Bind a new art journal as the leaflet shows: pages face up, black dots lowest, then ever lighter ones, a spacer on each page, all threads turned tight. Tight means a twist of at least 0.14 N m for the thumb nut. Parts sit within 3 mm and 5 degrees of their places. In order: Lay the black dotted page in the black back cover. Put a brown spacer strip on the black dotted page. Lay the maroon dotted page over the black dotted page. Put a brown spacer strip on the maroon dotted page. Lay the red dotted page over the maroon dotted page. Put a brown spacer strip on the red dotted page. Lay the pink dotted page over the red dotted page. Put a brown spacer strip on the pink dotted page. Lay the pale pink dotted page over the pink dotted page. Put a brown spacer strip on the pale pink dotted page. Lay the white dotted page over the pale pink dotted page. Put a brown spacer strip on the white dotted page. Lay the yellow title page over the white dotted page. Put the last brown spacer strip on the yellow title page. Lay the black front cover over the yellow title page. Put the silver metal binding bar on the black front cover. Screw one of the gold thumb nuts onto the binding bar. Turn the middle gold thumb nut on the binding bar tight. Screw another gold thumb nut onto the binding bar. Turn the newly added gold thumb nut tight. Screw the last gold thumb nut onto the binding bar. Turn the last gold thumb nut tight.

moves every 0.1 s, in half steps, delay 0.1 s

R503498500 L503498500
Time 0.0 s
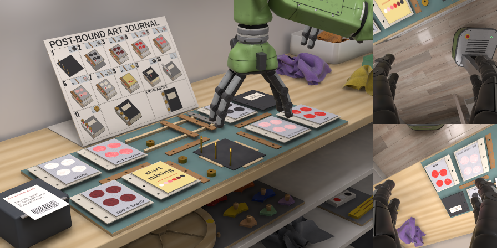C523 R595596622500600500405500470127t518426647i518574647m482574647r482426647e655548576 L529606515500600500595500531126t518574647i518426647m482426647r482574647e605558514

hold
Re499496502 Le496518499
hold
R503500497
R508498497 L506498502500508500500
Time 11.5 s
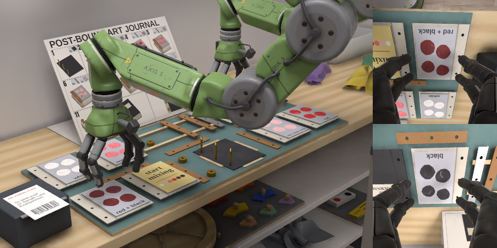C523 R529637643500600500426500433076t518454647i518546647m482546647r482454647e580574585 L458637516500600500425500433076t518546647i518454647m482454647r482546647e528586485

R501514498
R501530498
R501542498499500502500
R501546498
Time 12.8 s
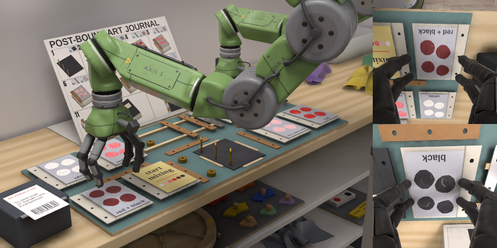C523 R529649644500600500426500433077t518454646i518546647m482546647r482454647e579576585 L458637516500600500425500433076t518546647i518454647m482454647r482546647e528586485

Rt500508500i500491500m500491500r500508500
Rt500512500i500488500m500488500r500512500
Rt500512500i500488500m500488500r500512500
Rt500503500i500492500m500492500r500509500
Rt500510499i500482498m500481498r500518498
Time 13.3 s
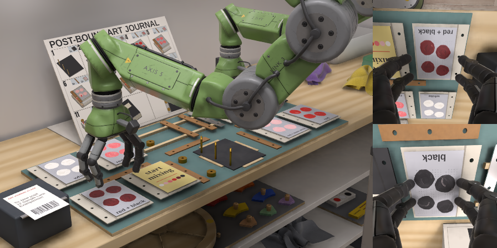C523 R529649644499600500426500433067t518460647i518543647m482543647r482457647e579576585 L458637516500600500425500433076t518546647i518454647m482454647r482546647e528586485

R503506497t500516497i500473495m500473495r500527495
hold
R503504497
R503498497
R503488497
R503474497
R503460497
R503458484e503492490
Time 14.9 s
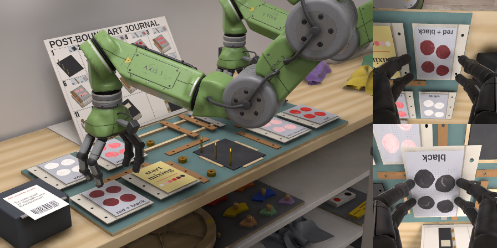C523 R529634613499600501426500433067t518460647i518543647m482543647r482457647e590581565 L458637515500600500425500433076t518546647i518454647m482454647r482546647e528586485

R501506388
R503514386
R501516391e534506463 Le500502500
R502514418
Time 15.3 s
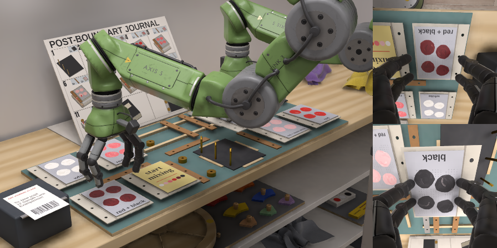C523 R529635590500600501426500433067t518460647i518543647m482543647r482457647e597584555 L458637516500600500425500433076t518546647i518454647m482454647r482546647e528586485

R501510446
R502506476
R502502491
hold
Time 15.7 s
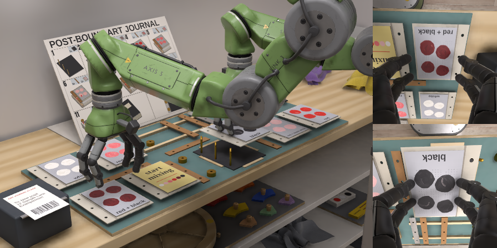C523 R529637578500600500426500433067t518460647i518543647m482543647r482457647e601585551 L458637516500600500425500433076t518546647i518454647m482454647r482546647e528586486

hold
R492500493
R483500486
R482500484
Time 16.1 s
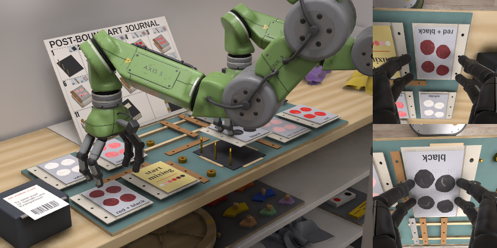C523 R529637577500600500426500433067t518460647i518543647m482543647r482457647e601585551 L458637516500600500425500433076t518546647i518454647m482454647r482546647e528586485

R485500487
R491502492
R497502495
R501502498
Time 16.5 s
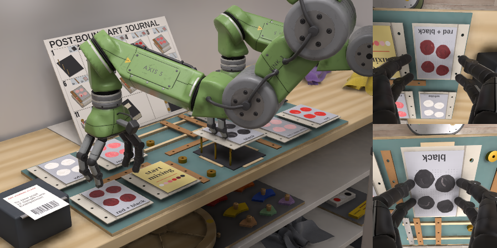C523 R525638575500600500426500433067t518460647i518543647m482543647r482457647e598585551 L458637516500600500425500433076t518546647i518454647m482454647r482546647e528586485

R503502500
R503504500
R500508500
R500512500
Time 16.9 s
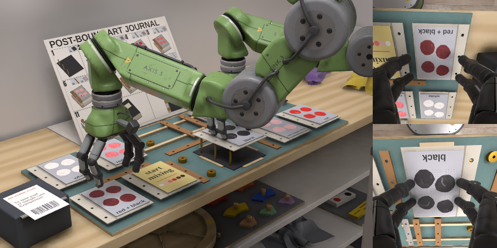C523 R525639575500600500426500433067t518460647i518543647m482543647r482457647e598585551 L458637516500600500425500433076t518546647i518454647m482454647r482546647e528586485

R503512500
R504510498
R503508500
hold
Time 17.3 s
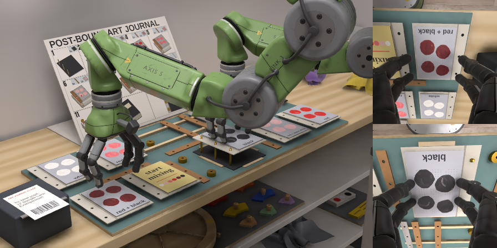C523 R525641575500600500426500433067t518460647i518543647m482543647r482457647e598586551 L458637516500600500425500433076t518546647i518454647m482454647r482546647e528586485

hold
hold
R501508498
R501518498
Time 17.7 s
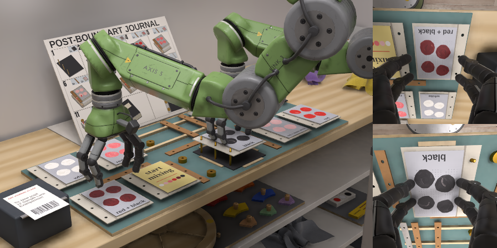C523 R525642575500600500426500433067t518460647i518543647m482543647r482457647e598586551 L458637516500600500425500433076t518546647i518454647m482454647r482546647e528586485

R503526500
R503528500
R503526500
R501518498
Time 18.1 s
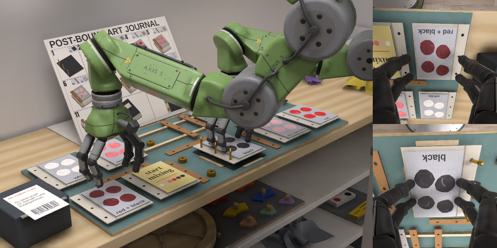C523 R525648575500600500426500433067t518460647i518543647m482543647r482457647e598587551 L458637516500600500425500433076t518546647i518454647m482454647r482546647e528586485

R501512498
R501506498
R503502500
hold
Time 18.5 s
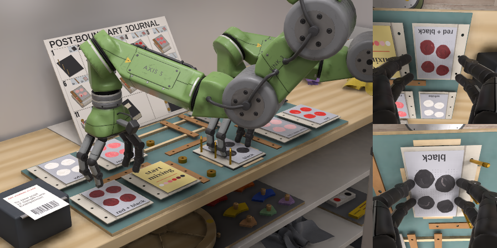C523 R525650575500600500426500433067t518460647i518543647m482543647r482457647e599588551 L458637516500600500425500433076t518546647i518454647m482454647r482546647e528586485

hold
Rt500514498i500476496m500476496r500524496
R503496500t500506499i500486499m500486499r500513499
Rt500497500i500499500m500499500r500501500
R503494500t500494500i500503500m500503500r500497500
R501492498t500493500i500504500m500504500r500496500
R501486498t500495500
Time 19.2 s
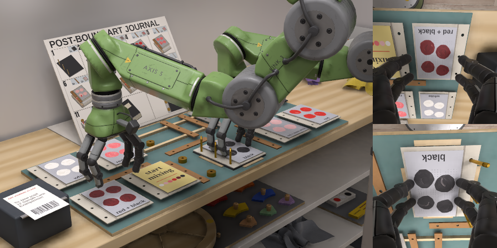C523 R525650575500600500426500433069t518458647i518543647m482543647r482457647e599588551 L458637516500600500425500433076t518546647i518454647m482454647r482546647e528586485

R501478498t500499500r500498500
R502468501
R503454500
R503444500
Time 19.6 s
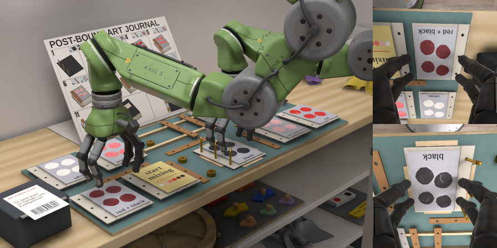C523 R525645575499600500426500433077t518454647i518546647m482546647r482454647e599587551 L458637516500600500425500433076t518546647i518454647m482454647r482546647e528586485

R501456498
R500478500
R501492498
R502496501
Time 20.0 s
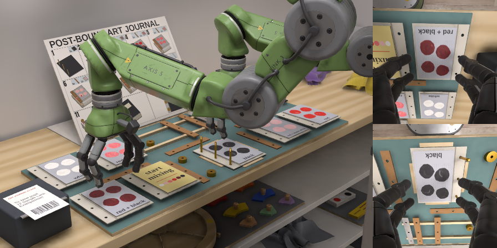C523 R525637574499600500426499433077t518454647i518546647m482546647r482454647e598585551 L458637516500600500425500433076t518546647i518454647m482454647r482546647e528586485

hold
hold
R495494515t500503500i500498500m500498500r500502500
R484488537t500508500i500492500m500492500r500508500
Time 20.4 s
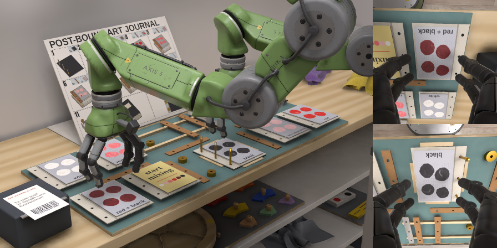C523 R525637575500600500426500433077t518454647i518546647m482546647r482454647e598585551 L458637516500600500425500433076t518546647i518454647m482454647r482546647e528586485

R469482573t500512500i500488500m500489500r500511500
R455480601t500512500i500488500m500488500r500512500
R448484619t500512500i500488500m500488500r500512500
R447494623t500512500i500488500m500488500r500512500
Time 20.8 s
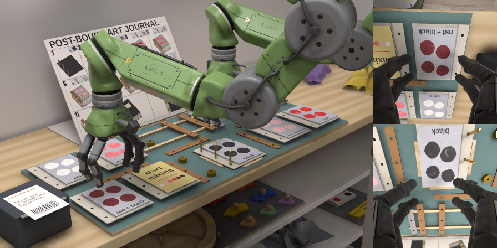C523 R519634588500600499426499433056t518465647i518536647m482537647r482463647e589582557 L458637516500600500425500433076t518546647i518454647m482454647r482546647e528586486

R448508622t500513500i500488500m500487500r500513500
R451514616t500513500i500487500m500487500r500513500
R464514588t500506500i500488500m500488500r500512500
R479510556t500505500i500494500m500494500r500506500
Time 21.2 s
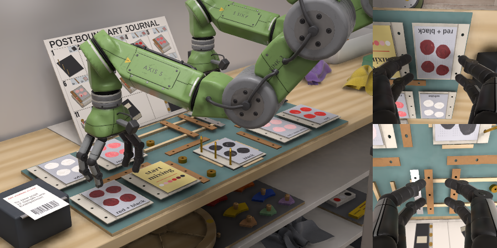C523 R508635613501600499426500433027t518480647i518523647m482522647r482477647e572575572 L458637516500600500425500433076t518546647i518454647m482454647r482546647e528586485

R492506525t500503499i500497499m500497499r500503499
R498502506t500507498i500493497m500493497r500507497
Rt500501500i500498500m500498500r500502500
hold
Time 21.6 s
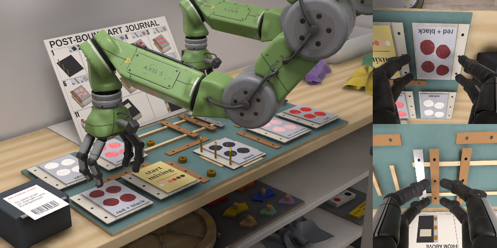C523 R504637621500600499426500433013t518486646i518515646m482515646r482485646e568572577 L458637516500600500425500433076t518546647i518454647m482454647r482546647e528586485

R503502500m500502501
R502516501
R500530500
R501544498
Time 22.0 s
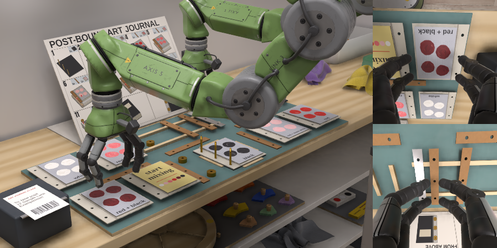C523 R504638621500600500426500433013t518486647i518514647m482514647r482486647e568572577 L458637516500600500425500433076t518546647i518454647m482454647r482546647e528586485

R503548497
R503542500
R503532500
R503520500
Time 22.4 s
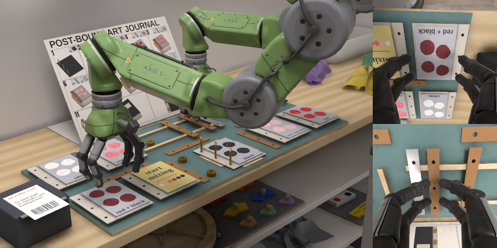C523 R504647621500600500426500433013t518486647i518514647m482514647r482486647e567573578 L458637516500600500425500433076t518546647i518454647m482454647r482546647e528586485

R504512498
R501504498
hold
Rt500499500
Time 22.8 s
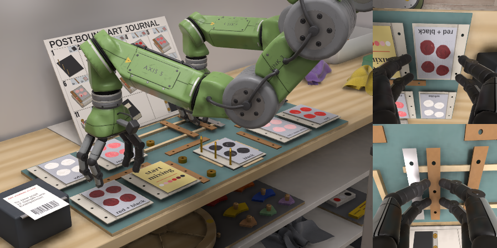C523 R504650621500600500426500433013t518486647i518514647m482515646r482486647e567574578 L458637516500600500425500433076t518546647i518454647m482454647r482546647e528586485

hold
Rm500497500
Rm500495500
Ri500499500m500498500r500501500
Rt500504499i500494498m500496498r500506498
Rt500506498i500491497m500493497r500510497
R503496500m500493497r500509497
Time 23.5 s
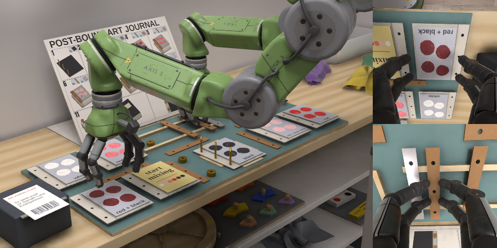C523 R504650621500600500426500433012t518486646i518513647m482513647r482486647e567574578 L458637516500600500425500433076t518546647i518454647m482454647r482546647e528586485

R504488498t500505498i500492497m500493497r500509497
R503472500t500504499i500492497m500492497r500510496
R503460497t500505498i500491496m500491496r500511495
R507458482i500489496m500490496r500513495
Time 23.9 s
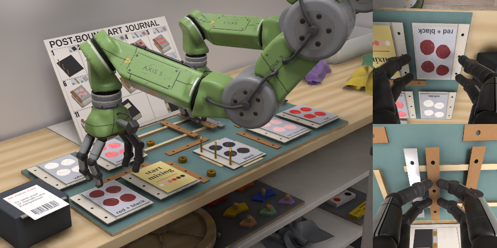C523 R504648621500600500426500433005t518490645i518510646m482511646r482487646e568574577 L458637516500600500425500433076t518546647i518454647m482454647r482546647e528586485

R513460464t500506497i500489495m500489495
R521462429
R529462401
R535468385500500497500
